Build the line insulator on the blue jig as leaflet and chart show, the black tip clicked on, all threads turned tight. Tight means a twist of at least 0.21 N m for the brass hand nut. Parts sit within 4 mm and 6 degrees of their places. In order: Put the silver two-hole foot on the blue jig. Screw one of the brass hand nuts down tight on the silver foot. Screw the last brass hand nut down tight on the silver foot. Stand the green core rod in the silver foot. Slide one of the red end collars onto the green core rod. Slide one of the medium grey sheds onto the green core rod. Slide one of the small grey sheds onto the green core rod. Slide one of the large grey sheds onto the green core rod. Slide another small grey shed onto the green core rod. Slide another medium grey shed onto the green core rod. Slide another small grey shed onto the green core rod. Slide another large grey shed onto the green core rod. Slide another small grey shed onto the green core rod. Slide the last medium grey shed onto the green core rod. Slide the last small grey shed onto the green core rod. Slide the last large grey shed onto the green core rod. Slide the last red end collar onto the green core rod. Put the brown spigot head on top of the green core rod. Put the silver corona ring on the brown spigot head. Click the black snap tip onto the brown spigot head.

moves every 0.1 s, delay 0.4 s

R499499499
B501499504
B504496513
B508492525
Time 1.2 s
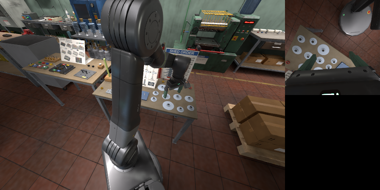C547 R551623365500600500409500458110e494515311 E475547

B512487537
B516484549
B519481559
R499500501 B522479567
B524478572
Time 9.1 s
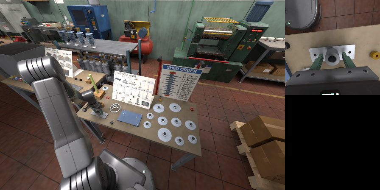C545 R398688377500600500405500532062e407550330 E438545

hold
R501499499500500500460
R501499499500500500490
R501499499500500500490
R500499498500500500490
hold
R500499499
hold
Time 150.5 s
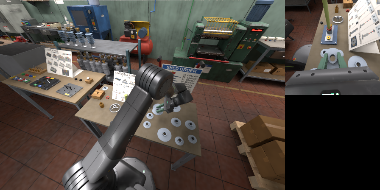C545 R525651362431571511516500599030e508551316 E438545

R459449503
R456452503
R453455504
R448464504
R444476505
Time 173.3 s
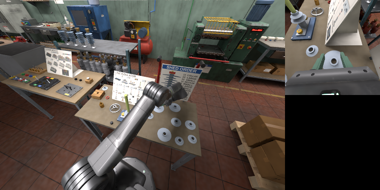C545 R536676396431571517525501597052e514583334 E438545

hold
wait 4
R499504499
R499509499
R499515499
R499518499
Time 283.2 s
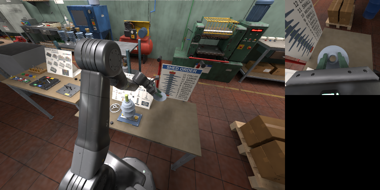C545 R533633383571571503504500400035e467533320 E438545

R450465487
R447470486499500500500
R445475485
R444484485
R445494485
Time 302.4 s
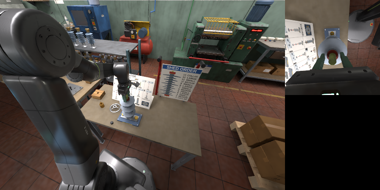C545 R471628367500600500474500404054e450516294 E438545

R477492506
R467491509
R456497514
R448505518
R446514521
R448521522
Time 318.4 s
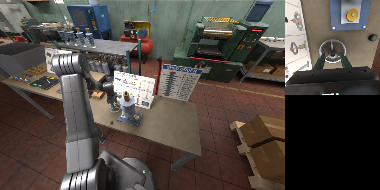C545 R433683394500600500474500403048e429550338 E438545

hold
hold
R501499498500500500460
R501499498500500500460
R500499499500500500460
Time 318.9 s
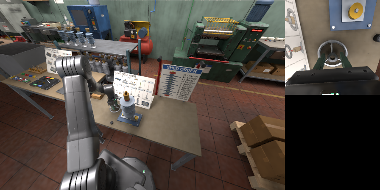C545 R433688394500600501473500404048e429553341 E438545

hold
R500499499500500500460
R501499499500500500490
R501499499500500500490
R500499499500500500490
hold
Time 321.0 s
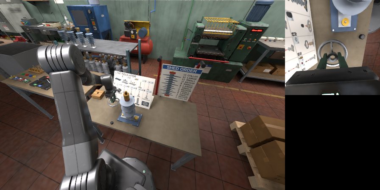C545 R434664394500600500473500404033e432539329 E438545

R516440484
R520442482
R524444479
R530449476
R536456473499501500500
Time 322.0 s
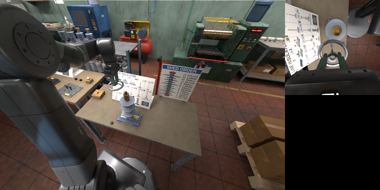C545 R456600377499600500474500403033e445515290 E438545

R507515495
R501510498
R500505499
hold
hold
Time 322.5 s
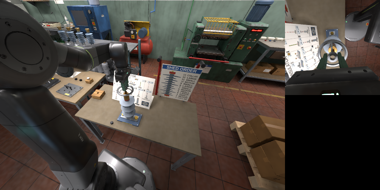C545 R472604367500600500471500404033e450513283 E438545

hold
hold
hold
R499500499
R498500499
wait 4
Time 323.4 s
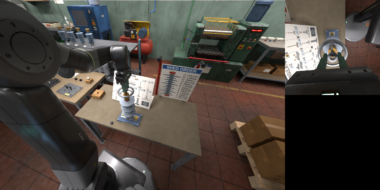C545 R472606367500600500471500404033e450513284 E438545

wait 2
R499502499501500500500
R499506499
R499507498
R499507499
R499509499
R500510499
R500510499
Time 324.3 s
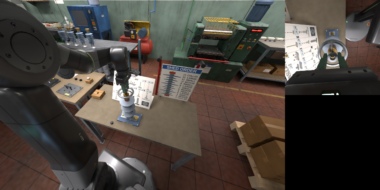C545 R472608367500600500471500404033e450513284 E438545

R500510499
R499507499
R499504499
hold
hold
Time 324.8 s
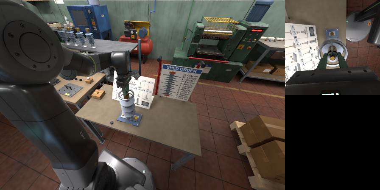C545 R472614367500600500471500404033e450514286 E438545

hold
R500500499500501500515
hold
hold
hold
hold
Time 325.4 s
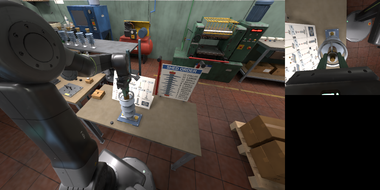C545 R472615367500600501470500404033e450514287 E438545

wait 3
R499493499
R499486499500500500494
R498477499500499500500
R494471498
R482472495500497500500
R470481491500495500500
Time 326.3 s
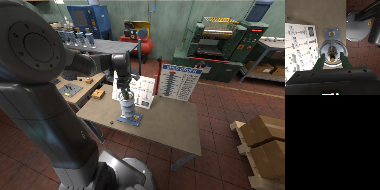C545 R472614367500600500470500405048e450514287 E438545

R460500488499494499500
R455518486499494498500
R456534486500496498500
R462545487500498498500
R470553490499499498500
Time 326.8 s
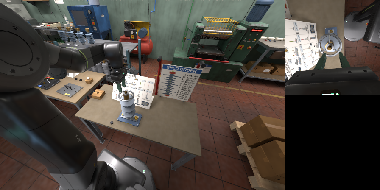C545 R467603366500600501473501404042e448512279 E438545

R476557492499501498500
R481559493500502497500
R484560493500503497500
R487561494500504497500
R489561495499504497500
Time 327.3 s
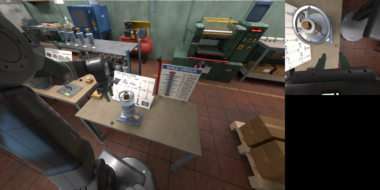C545 R444621359504600499480500402042e442513282 E438545

R491560495499504497500
R492558496500504498500
R493550497500503499500
R495540497500502499500
R498527498
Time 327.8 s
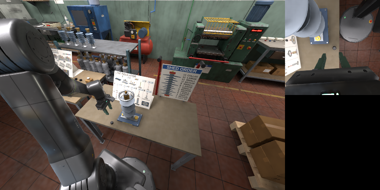C545 R437651356510599497475500403042e432521303 E438545

R499517498
R500509499
R500505499
hold
hold
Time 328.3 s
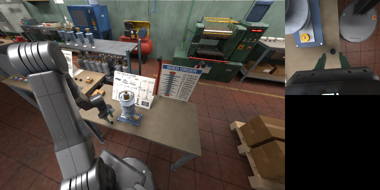C545 R433679354514599495470500405042e422536322 E438545

hold
hold
hold
R501499500
hold
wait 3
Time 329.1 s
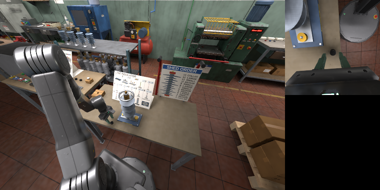C545 R433682355513599496470500405042e421538324 E438545

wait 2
R500504498
R500509497
R500515498
R499518498
R499516498
R500511498
R501506499
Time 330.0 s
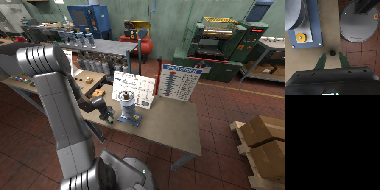C545 R433684354513599496470500405042e421539326 E438545

R501503500
hold
R500500499
R500499499500500500460
R500499499500500500460
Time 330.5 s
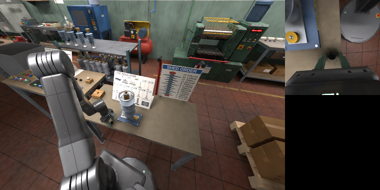C545 R433691354513599496470500405042e418545331 E438545

R500499499500500500460
hold
R500499499500500500472
hold
hold
hold
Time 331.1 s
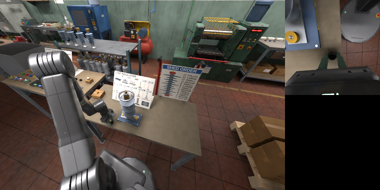C545 R433692354513599496470500405024e418545331 E438545

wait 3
R500494499
R500487499
R501474499
R502463500
R506451501
R509444502
R511440503500501500500
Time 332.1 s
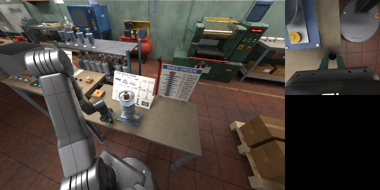C545 R433688354513599495470500405024e419543329 E438545

R511440504
R511440504500500499500
R512439504500499499500
R513439503
R514440503500499500500
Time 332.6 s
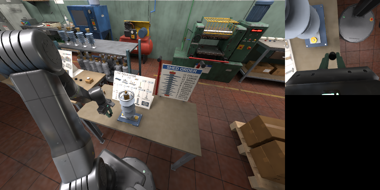C545 R437660356513599496469500405024e429526310 E438545

R516441505
R519442506499499499500
R524445507499498499500
R529449509
R537459512500500500500
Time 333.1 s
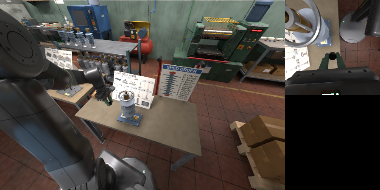C545 R444627358513599497471501404024e439514288 E438545

R541473513500501500500
R538491512500502499500
R531506510
R520513506500501499500
R510512503
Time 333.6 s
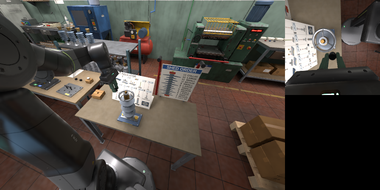C545 R459601363513599496472500404024e445512278 E438545

R503508500
R500505500
hold
hold
hold
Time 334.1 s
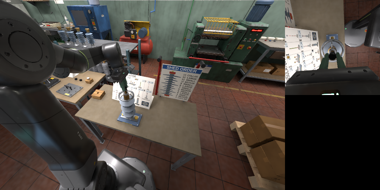C545 R471604367513599496470500405024e448513284 E438545

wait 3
R499504498
R499508498
R499509499
R500508499
R500507499
R499507499
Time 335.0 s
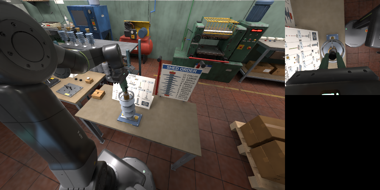C545 R471606367514599496470500405024e448513285 E438545

R499508499
R499509499
R500509499
R500509499
R499506499
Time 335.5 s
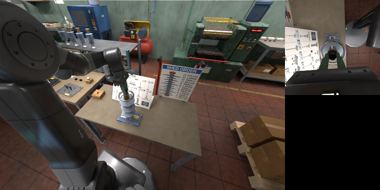C545 R471610367514599496470500405024e448514287 E438545

R499506499
hold
hold
R499504499
R499502499
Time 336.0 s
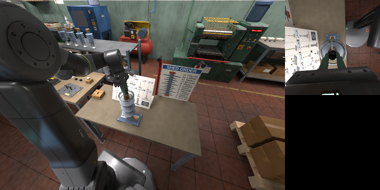C545 R471612368514599496470501405024e448514288 E438545

R500500499
R500497499
R499496499
R499495499
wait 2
R500498499
hold
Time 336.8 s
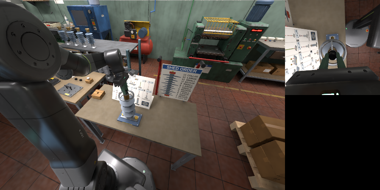C545 R471611367513599496470500405024e448514287 E438545

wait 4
R499500499
R499501499
R500501499
R500500499
hold
hold
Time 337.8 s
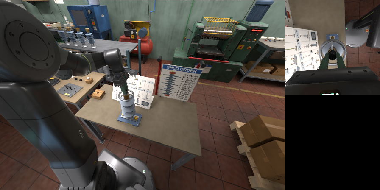C545 R471611367513599496470500405024e448514287 E438545

R500500499500500500518
hold
hold
hold
hold
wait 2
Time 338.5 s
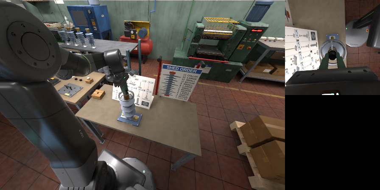C545 R471612367513599496470500405024e448514288 E438545

hold
R499495499
R499488498
R499478497
R499471494
R496470483
R494474471
R492479461
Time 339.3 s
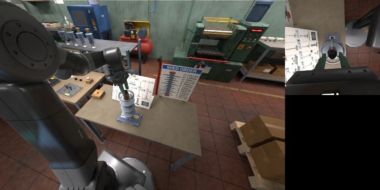C545 R471608367513599496470500405042e448514286 E438545

R491484457
R492487461
R493490468
R495493478
R497496487
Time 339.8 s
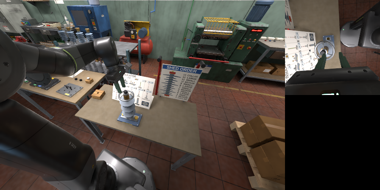C545 R468595354513599496470500404042e448510271 E438545

R498498493
R498498496
R499499497
hold
hold
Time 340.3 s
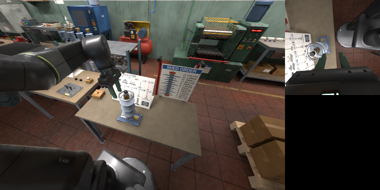C545 R466591341513599496470500405042e448510255 E438545

hold
hold
hold
R498500500
hold
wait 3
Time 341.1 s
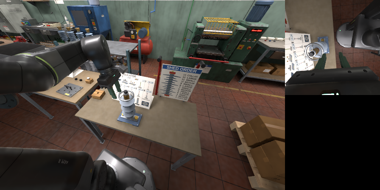C545 R466591340513599496470500405042e448510254 E438545

hold
hold
hold
hold
hold
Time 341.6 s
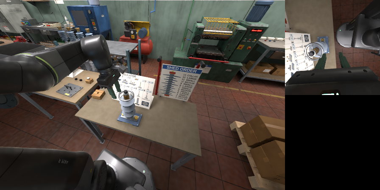C545 R466591340513599496470500405042e448510254 E438545

hold
hold
hold
hold
hold
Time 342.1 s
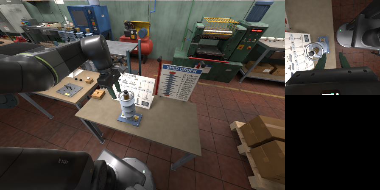C545 R466591340513599496470500405042e448510254 E438545

done
